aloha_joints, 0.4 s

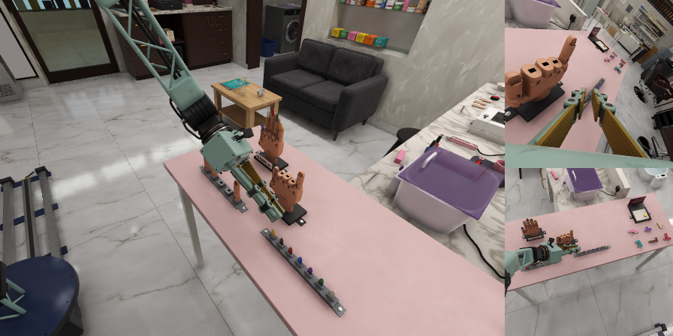R joints 24 68 86 76 -46 118, 869 -634 916, 14 -83 -54, -79 -42 44, 17. Torso joints 265. Camera 571 -895 1395, 49 58 -65, 79 -62 3
[0.420, 1.179, 1.503, 1.319, -0.810, 2.052, 0.10, 0.265]

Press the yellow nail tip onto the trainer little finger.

[0.427, 1.204, 1.427, 1.496, -0.801, 2.383, 0.10, 0.265]
